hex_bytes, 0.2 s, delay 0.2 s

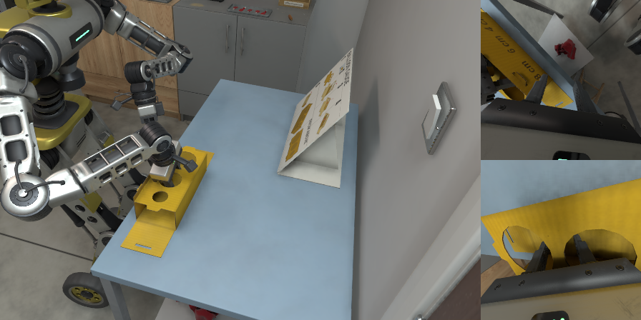R -150 714 739, 11 94 33, -21 34 -92, 48. L -219 674 858, 21 93 -31, -20 36 91, 51. Base. Camera 1537, 4 65 76, 100 -6 0

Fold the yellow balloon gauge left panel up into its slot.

8008008008008008008BA66282284F6FC7BE56E8A6800800800
